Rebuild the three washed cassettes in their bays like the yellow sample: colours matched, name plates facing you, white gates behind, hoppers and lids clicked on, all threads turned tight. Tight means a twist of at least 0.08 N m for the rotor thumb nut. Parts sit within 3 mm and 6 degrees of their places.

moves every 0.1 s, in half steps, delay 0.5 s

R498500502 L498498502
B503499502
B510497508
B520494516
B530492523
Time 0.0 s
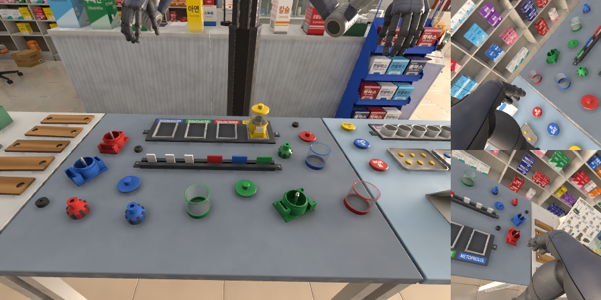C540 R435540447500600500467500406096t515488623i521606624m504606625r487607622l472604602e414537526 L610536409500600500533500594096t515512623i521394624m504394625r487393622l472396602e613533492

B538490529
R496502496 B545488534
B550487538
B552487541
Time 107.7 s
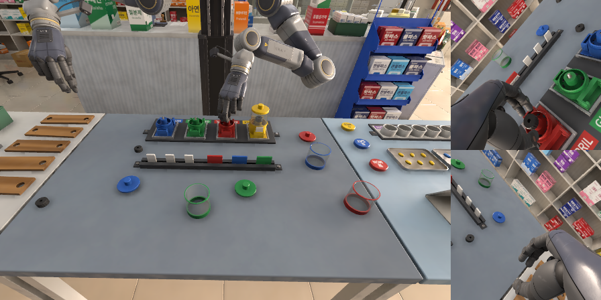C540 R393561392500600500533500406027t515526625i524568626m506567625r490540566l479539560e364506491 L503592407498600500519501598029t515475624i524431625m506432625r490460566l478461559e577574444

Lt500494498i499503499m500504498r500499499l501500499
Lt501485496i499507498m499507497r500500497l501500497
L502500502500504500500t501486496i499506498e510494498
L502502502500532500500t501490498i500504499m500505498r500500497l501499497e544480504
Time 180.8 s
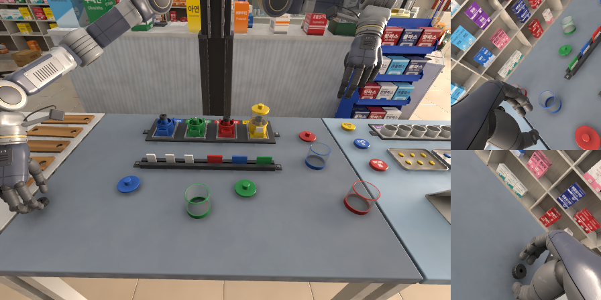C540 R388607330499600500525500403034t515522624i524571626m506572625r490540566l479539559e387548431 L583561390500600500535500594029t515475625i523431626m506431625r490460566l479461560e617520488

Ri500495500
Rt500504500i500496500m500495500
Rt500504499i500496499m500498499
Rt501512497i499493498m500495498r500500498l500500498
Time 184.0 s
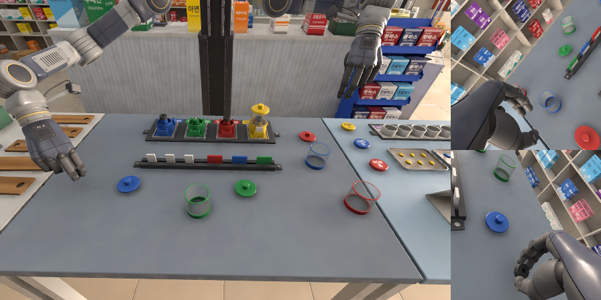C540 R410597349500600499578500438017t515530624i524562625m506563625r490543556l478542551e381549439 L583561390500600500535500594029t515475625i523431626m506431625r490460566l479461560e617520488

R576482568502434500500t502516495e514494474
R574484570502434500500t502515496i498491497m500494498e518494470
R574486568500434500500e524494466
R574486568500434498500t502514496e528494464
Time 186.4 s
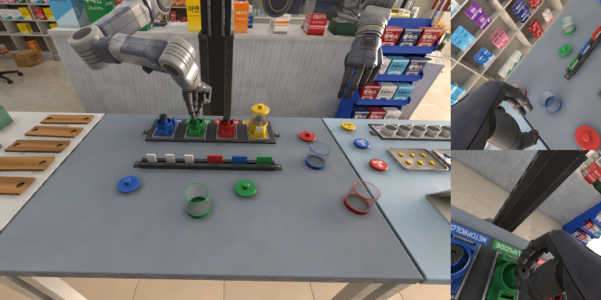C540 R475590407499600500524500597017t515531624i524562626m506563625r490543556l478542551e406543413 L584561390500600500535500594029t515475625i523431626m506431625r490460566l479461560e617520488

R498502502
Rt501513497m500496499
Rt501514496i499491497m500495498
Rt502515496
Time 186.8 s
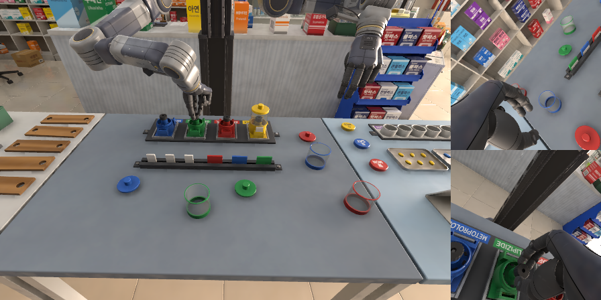C540 R475592407500600500524500597017t515530624i524562626m506563625r490543556l478542551e406543414 L584561390499600500535500594029t515475625i523431626m506431625r490460566l479461560e617520488

hold
R498502502500516500500t501507498i499496499m500498499
R498504502500548500500t500499500i499500500m500500501e462514528
R498504502498576500500i500501500m500501500
R496504502498594500500
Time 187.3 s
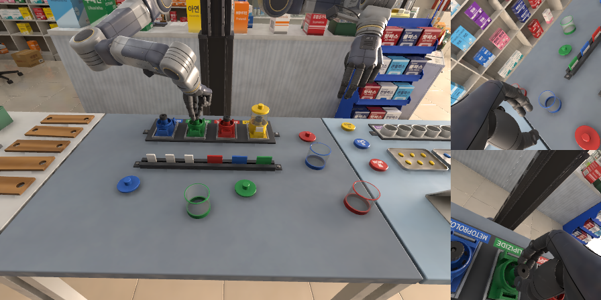C540 R475592407500600500524500597017t515530624i524562626m506563625r490543556l478542551e406544414 L584561390500600500535500594029t515475625i523431626m506431625r490460566l479461560e617520488

R496500502500604498500m500499500e434536580
R498500502500606498500t501502500m500499500
R498500502500606500500i499499500m500498500
R500498502500606500500e464528580
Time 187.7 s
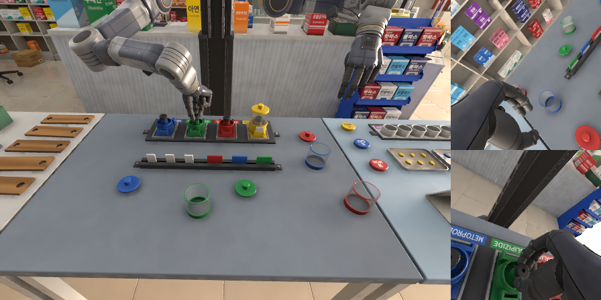C540 R475592407499600500547500588019t515529624i524563626m507563625r490543556l478542551e399547420 L584561390499600500535500594029t515475625i523431626m506431625r490460566l479461560e617520488

R500498504500606500500m500498499
R500500504500606500500t501503500
R500500502500606500500t501503499m499498499
R498500502500606500500i500499500e554576540
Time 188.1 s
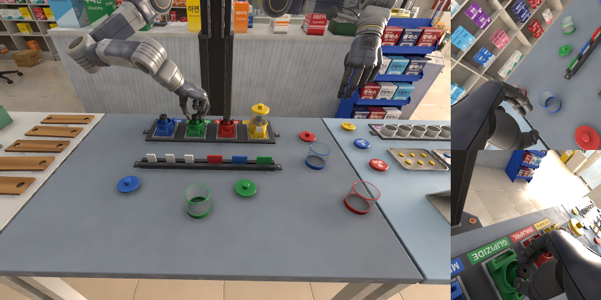C540 R475593407499600500596501529020t515528625i524563626m507564626r490543556l478542551e386555438 L583561390499600500535500594029t515475625i523431626m506431625r490460566l479461560e617520488

R498498502498606500500t501503499m500497499
R500498500498606502500i500498500
R500500500500598502500t501504499
R498502502502582502500i500498499
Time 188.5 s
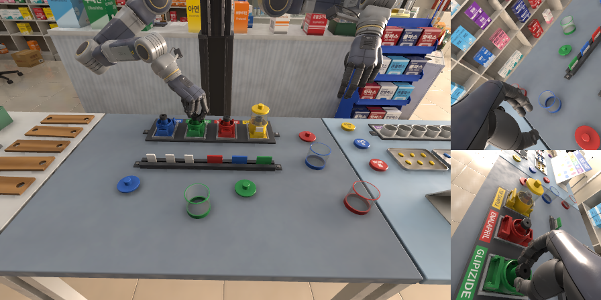C540 R475593407500600501587501451020t515529625i524563626m507564625r490543556l478542551e385564452 L584561390500600500535500594029t515475625i523431626m506431625r490460566l479461560e617520487

R496502504502556502500t501496499i500507499m500504499r500499502l500499501
Ri500509499m499506499r500498504l501498503
R496500504500506504500t501495499i499509499m499506499r500497505l501498505
R496498502t500497500i500503500m500503500r500499506
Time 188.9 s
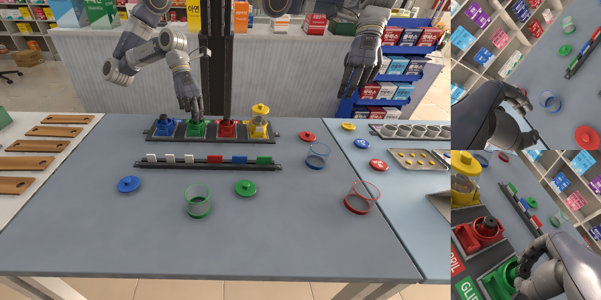C540 R476592407501600499526499403020t515529624i524563626m507564625r490543556l478542551e406580455 L584561390500600500535500594029t515475625i523431626m506431625r490460566l479461560e617520487

R498498502500482500500t499499501m500501501r500500504
R498498502502450500500i500498501r500501503l500500502e442478506
R496498502500424500500r500500502
R496500502500406500500i500499500r500500502l500500502
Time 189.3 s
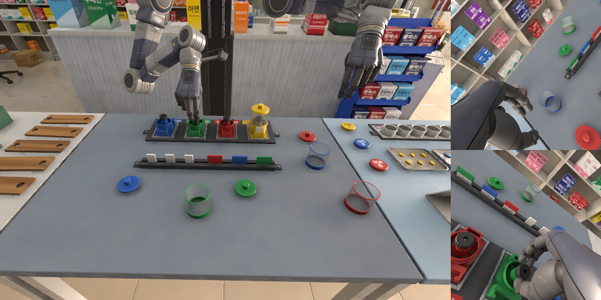C540 R476592407501600500492500400028t516526624i524569625m506568624r490542559l478540553e415584454 L584561390500600500535500594029t515475625i523431626m506431625r490460566l479461560e617520487

R496500504500396500500
R498500504502392500500r500499501l500500502
R498500502502392500500r500499501
R498498500500394498500
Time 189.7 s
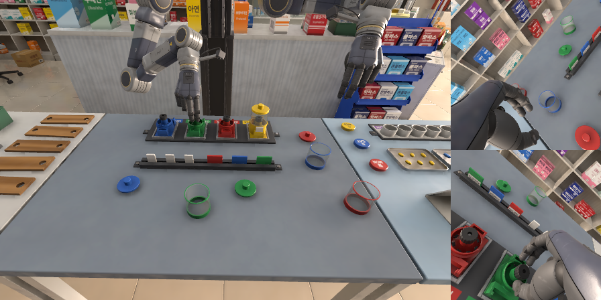C540 R476592407500600500517500401031t515524624i524570625m506570625r490541564l479539557e404579455 L584561390499600500535500594029t515475625i523431626m506431625r490460566l479461560e617520487

R500496498500394496500l501500500e488446440
R500496498500394496500
R500498500502394498500
R500498500500394500500
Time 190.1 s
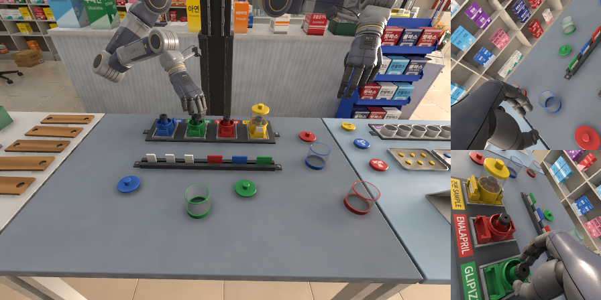C540 R475592408498600501582502443031t515524624i524570625m506570625r490540566l478539559e385563450 L583561390500600500535500594029t515475625i523431626m506431625r490460566l479461560e617520487

R502498500500394498500
R502498502500394498500e566462416
R500498502500404500500t500503500i500499500m500499500
R500498502500420500500t501510498i499496499m500496499r500500498l500500499
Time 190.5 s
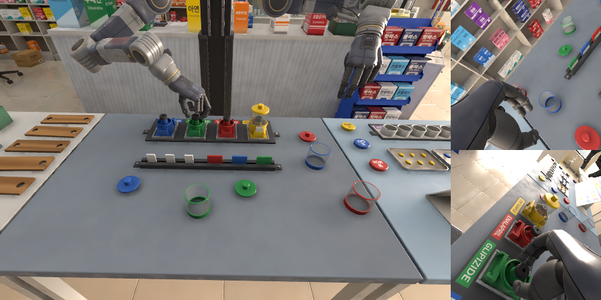C540 R475592407499600500598501519031t515524624i524570625m506570625r490540566l479539559e386553435 L583561390500600500535500594029t515475625i523431626m506431625r490460566l479461560e617520487

R500500502500446500500t500505500i500495500m500495500r500501500l500500501
R498502502500476500500t500503500m500495500r500500501
Rt499496501i500497501m500496501r500500501l500500501
Rt500503499i500500499m500499499l500500499
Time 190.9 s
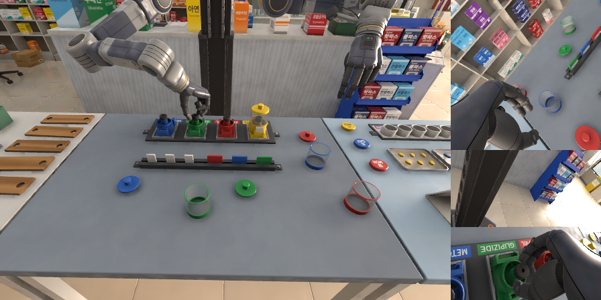C540 R475592407500600500554500584031t515524624i524570625m506570625r490540566l479539559e400545418 L584561390500600500535500594029t515475625i523431626m506431625r490460566l479461560e617520488

Rt501511497i499497499m500497498r500500497l500500497
Rl501500497
Ri499496499m500496498r500500497
Rt500511497i499494498m500495498r500500497l501501497
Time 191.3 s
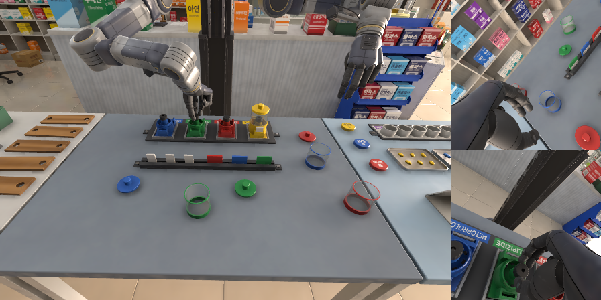C540 R475592407500600501523499597021t515529624i524565625m506565625r490540566l479539560e406544414 L584561390500600500535500594029t515475625i523431626m506431625r490460566l479461560e617520488

R498500502r500500497
Rt500513496i500493498m500494498r500500497l500500498
R496500502t501514496r500500497l500500498
Rl500500498
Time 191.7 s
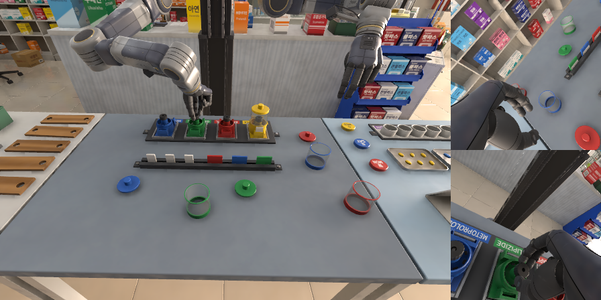C540 R475592407500600501523500597018t516531624i523565625m506564624r490540564l479539557e406544414 L584561390500600500535500594029t515475625i523431626m506431625r490460566l479461560e617520488

Rt501515496i499493498m500494498r500501497l500501498
Rm500493498l500501498
R498500502498506500500t501516495
R498500502498532500500i498492498r499501499l500501499e474504516
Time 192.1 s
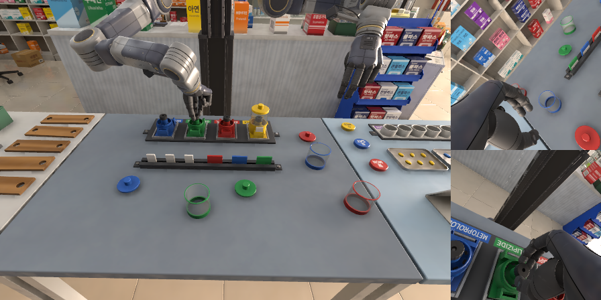C540 R475592407500600501524500597017t515531624i524564625m506563624r490540560l479540554e406544414 L584561390499600500535500594029t515475625i523431626m506431625r490460566l479461560e617520488

R498502504500562500500t502516495
R496504504500586500500r499501499e438530558
R496504502500600500500
R496504502500606500500e436534584
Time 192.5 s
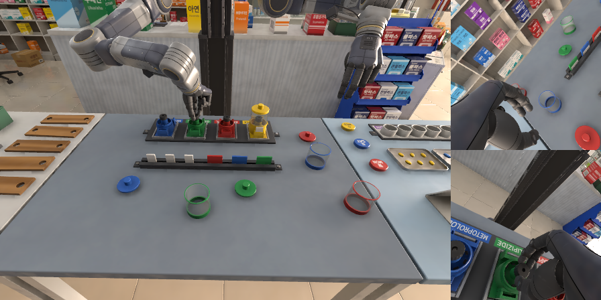C540 R475592407499600500525500597017t515531624i524564625m506563624r491541557l479541552e405544414 L584561390499600500535500594029t515475625i523431626m506431625r490460566l479461560e617520488

R498504502500606500500t504516495i499493498r500502499
R498504502498606500500
R498504504498606500500
R498504504500606500500
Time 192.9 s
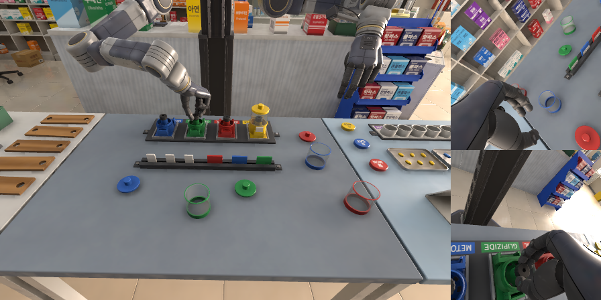C540 R475592407499600500576500565017t514531624i523563625m506563625r490542556l478542551e393549426 L584561390499600500535500594029t515475625i523431626m506431625r490460566l479461560e617520488

R498504504500606500500
R498504504500606500500
R500504502500608500500
R500504502500608502500
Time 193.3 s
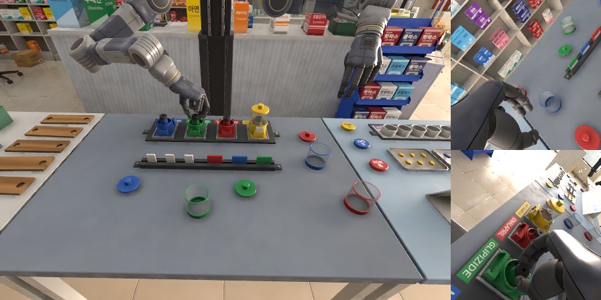C540 R475593407500600500599500489017t515531624i523563625m506563624r490543556l478542551e383556444 L584561390500600500535500594029t515475625i523431626m506431625r490460566l479461560e617520487

R500502500500604502500
R500502500500590502500
R498504502500570502500
R498504504500540502500
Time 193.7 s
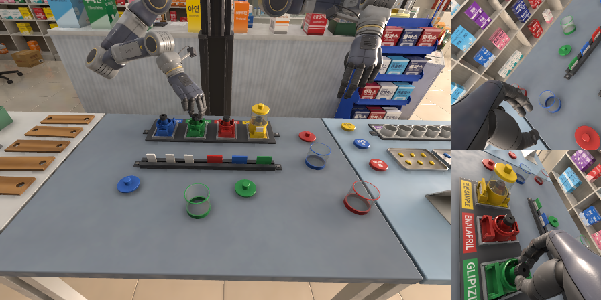C540 R475593407501600501561500421017t515531624i523563625m506563624r490543556l478542551e391570455 L584561390500600500535500594029t515475625i523431626m506431625r490460566l479461560e617520487

R498502504500514502500
hold
Rt503515496
Rt502511497i499494498m500495498
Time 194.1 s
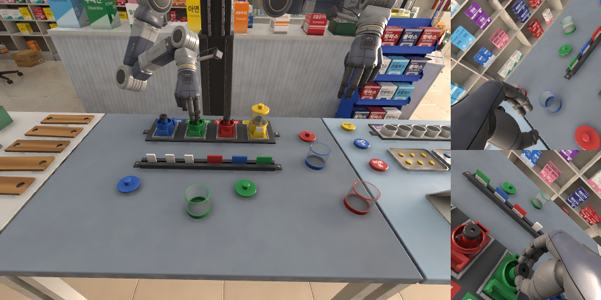C540 R475593407501600500495500400017t515532624i523564625m506563625r490543556l478542551e412583455 L584561390500600500535500594029t515475625i523431626m506431625r490460566l479461560e617520487

Rt501504499i500498499m500498499
R498500504t500499500i500501500m500501500
R498498504t500498500i500502500m500502500
R498498502500494500500t500497500i500503500m500503500
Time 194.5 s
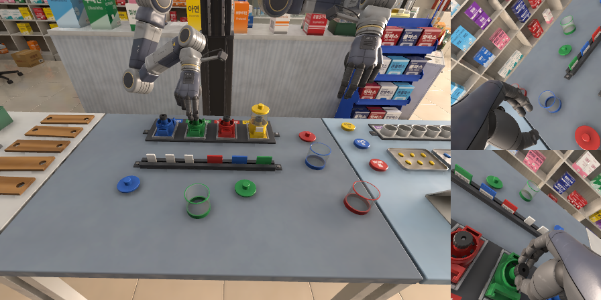C540 R475592407501600500492500400017t515532624i523564625m506563625r490543556l478542551e414583454 L584561390500600500535500594029t515475625i523431626m506431625r490460566l479461560e617520487

R498498500500468500500t500496500i500504500m500504500
R498498500500436500500t500497500i500502500m500503500e426470504
R496500502500412500500t500497500r500499502l500499501
R496500504500400500500t500498500i500501500r500496503l500500503
R496500504500396500500t500498500m500501500r500499505l500499504
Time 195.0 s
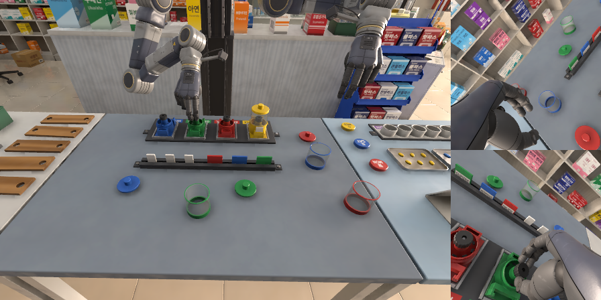C540 R475592407500600500494500400022t515529624i524566625m506566625r490543556l478542551e414583454 L584561390499600500535500594029t515475625i523431626m506431625r490460566l479461560e617520487

R498500502500394500500r500499504
R498498500502394498500r500500506l501498505
R498496498502394498500r500499505l501498503e474434442
R500496498500394496500r500500504l501499503
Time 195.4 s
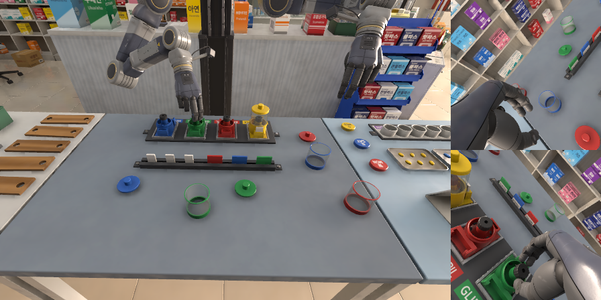C540 R475592407499600500552501415028t515525624i524569625m506569625r490542557l478541552e395573455 L583561390499600500535500594029t515475625i523431626m506431625r490460566l479461560e617520487

R500498500500394496500r500500502
R500498500500394498500l500500501
R502498500500392500500l500500501
R502498502500392500500e564464412
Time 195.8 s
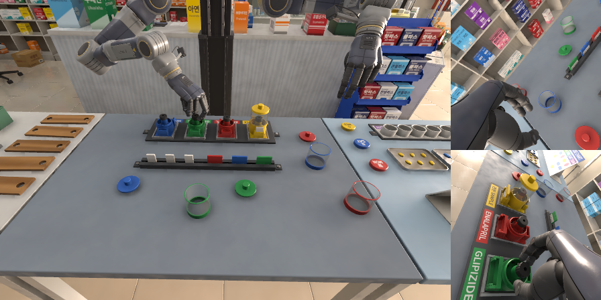C540 R475592408498600501598502479030t515524624i524569625m506570625r490540564l478539558e382557445 L584561390500600500535500594029t515475625i523431626m506431625r490460566l479461560e617520487

R502498502500398498500t500502500i500498500m500498500
R500498502500412498500t501505499i500499500
R498500502500432500500t500502500i500498500e552474456
R498500502500462500500t500503501i500497501m500496501
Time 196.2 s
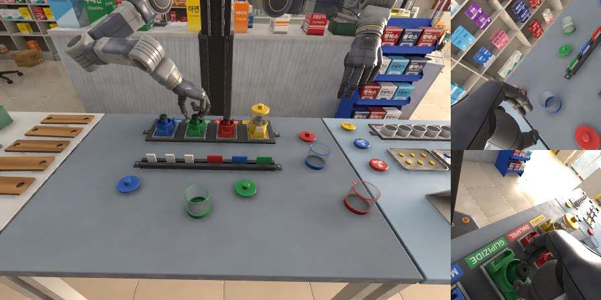C540 R475592407499600500582501557030t515524624i524570625m506570625r490540566l478539559e391550428 L583561390500600500535500594029t515475625i523431626m506431625r490460566l479461560e617520487

R498502502500488500500t500502501
Rt500503500i500496500m500496500
Rt500507499i500496499m500497499
Rt501514496i499493498m500494497r500500497l501500497
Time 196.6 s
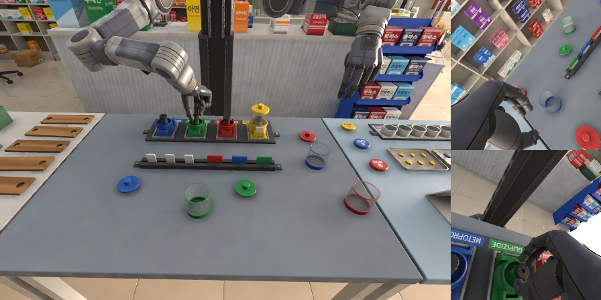C540 R475592407500600500529500596026t515527624i524568625m506568625r490540566l478539560e404543414 L584561390500600500535500594029t515475625i523431626m506431625r490460566l479461560e617520488

Rt501514496m500493497
R500500502500506500500t501512497r500500497
R498500502500532500500t501510497r500500497l501500497
R498502502498564500500m499494498
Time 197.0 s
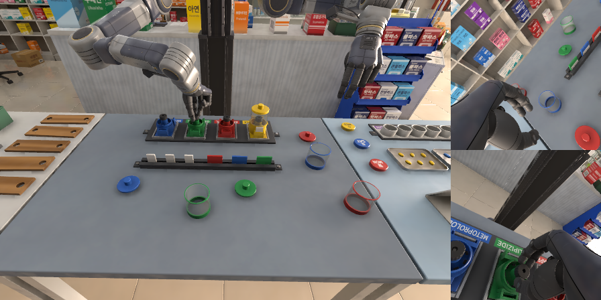C540 R475592407500600501523500597020t515529624i524564625m506565625r490540566l478539560e405542413 L584561390500600500535500594029t515475625i523431626m506431625r490460566l479461560e617520488

R498502502498586500500t501509498r500500497e436528558
R496502502500600500500i499496499m500495499r500500497l500500498
R498504502500606500500i499495499l500500498e434532582
R498502502500606500500t501508498i500496499r500501497l500501498
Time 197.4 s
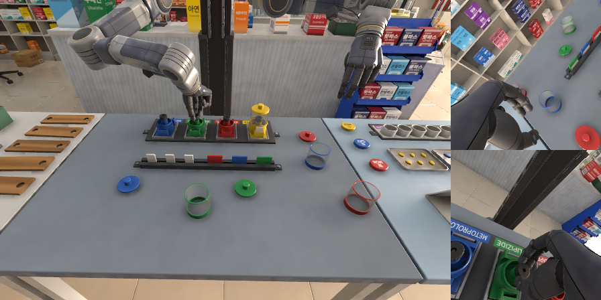C540 R475592407499600501534500594018t515531624i524563625m507564625r490540562l479539556e403544415 L584561390499600500535500594029t515475625i523431626m506431625r490460566l479461560e617520488

R498502502500606500500
R498504502498606500500i500497499m499496499l500501499
R498504504498602500500t501507498i499498499m499497499r499501499l500501499
R498504504500600500500t501505499r499502500l500501500
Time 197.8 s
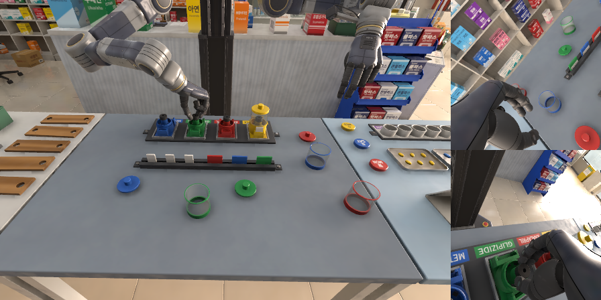C540 R475593407499600500588500548018t515531624i523563625m506564625r490540559l479539553e389550430 L584561390499600500535500594029t515475625i523431626m506431625r490460566l479461560e617520488

R498504504500602502500
R498502502500606502500t501508498i499496499m500495498r500501501
R500502500498608500500t502511497i499495499m500494498r500501500
R500502500498606502500r500500499
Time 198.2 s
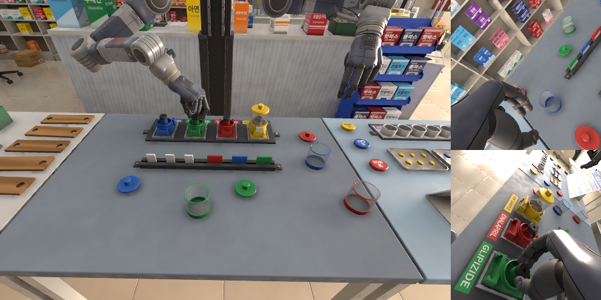C540 R475593407500600500595500470018t515531624i524563625m506564625r490541557l479541552e382558447 L584561390499600500535500594029t515475625i523431626m506431625r490460566l479461560e617520487

R498502502500592502500t502512497m500494498l500500499
R498502502500572502500t501509497m500495498r500500499
R498500504500542502500t500503499i500498499m500498499
Rt500499500i500501500m500501500r500500501l500500501
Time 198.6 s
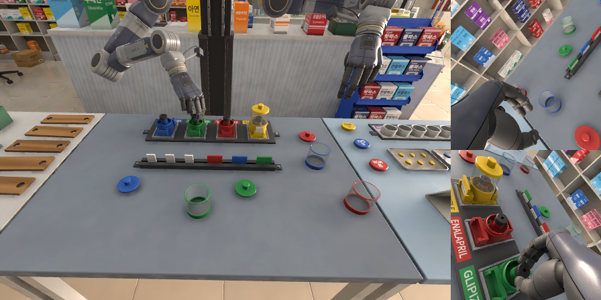C540 R475593407501600500545500411018t515531624i523563625m506564625r490543557l478541552e394573454 L584561390500600500535500594029t515475625i523431626m506431625r490460566l479461560e617520487

R496498504500502502500t500498500i500502500m500502500
R496496502500496502500t500497500i500504500m500503500
R498498502500470502500t500496500i500504500m500504500
R498500502500440500500t500496500i500504500m500504500r500499502l501499502e430470510
